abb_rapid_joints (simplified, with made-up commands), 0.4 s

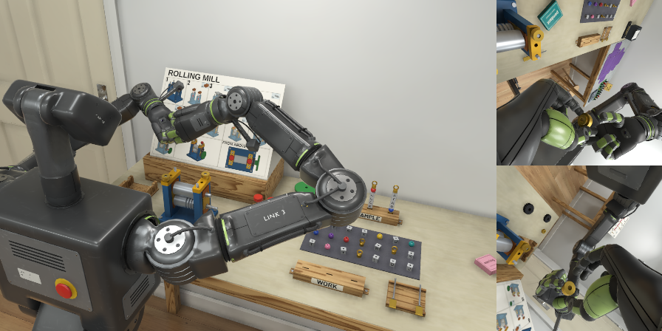R joints 115 58 -81 118 136 -52 -114, 394 -57 343, 68 64 -37, -73 60 -32, 35, tips 15 22 124, 24 72 125, 6 72 125, -10 40 66, -21 39 60. L joints 78 24 -56 76 144 -86 97, 419 -30 326, -67 -64 37, 2 49 87, 10, tips 15 -30 124, 15 -64 125, 6 -45 63, -10 -43 56, -22 -42 51. Torso joints 369. Base. Camera -484 -546 821, 81 29 -51, 35 -94 2
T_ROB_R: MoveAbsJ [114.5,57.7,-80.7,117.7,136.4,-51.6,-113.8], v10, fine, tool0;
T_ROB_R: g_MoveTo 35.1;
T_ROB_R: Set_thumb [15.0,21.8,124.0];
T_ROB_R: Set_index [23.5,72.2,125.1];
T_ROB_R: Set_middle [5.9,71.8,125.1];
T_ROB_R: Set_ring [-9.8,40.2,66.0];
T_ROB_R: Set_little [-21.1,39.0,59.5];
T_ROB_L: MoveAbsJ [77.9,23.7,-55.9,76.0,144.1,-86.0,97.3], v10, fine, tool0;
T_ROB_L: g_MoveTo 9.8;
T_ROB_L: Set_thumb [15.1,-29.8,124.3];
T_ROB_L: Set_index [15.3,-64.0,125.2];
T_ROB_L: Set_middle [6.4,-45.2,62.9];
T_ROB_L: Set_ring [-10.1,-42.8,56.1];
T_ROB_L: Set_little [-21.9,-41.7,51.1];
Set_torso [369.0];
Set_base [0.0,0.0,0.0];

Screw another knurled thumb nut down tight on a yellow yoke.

T_ROB_R: MoveAbsJ [112.9,55.0,-81.5,116.2,134.5,-49.9,-114.1], v60, fine, tool0;
T_ROB_R: g_MoveTo 35.2;
T_ROB_R: Set_thumb [15.2,21.8,124.0];
T_ROB_R: Set_index [23.5,72.2,125.0];
T_ROB_R: Set_ring [-9.8,39.7,66.3];
T_ROB_R: Set_little [-20.9,39.0,59.6];
T_ROB_L: MoveAbsJ [77.9,23.7,-55.9,76.2,144.1,-85.9,97.4], v10, fine, tool0;
T_ROB_L: g_MoveTo 0.0;
T_ROB_L: Set_thumb [16.2,-36.5,123.1];
T_ROB_L: Set_index [16.3,-56.9,123.4];
T_ROB_L: Set_middle [6.4,-44.9,63.0];
T_ROB_L: Set_ring [-10.2,-42.9,55.8];
T_ROB_L: Set_little [-21.3,-41.0,51.3];
Set_base [0.1,-0.1,0.0];
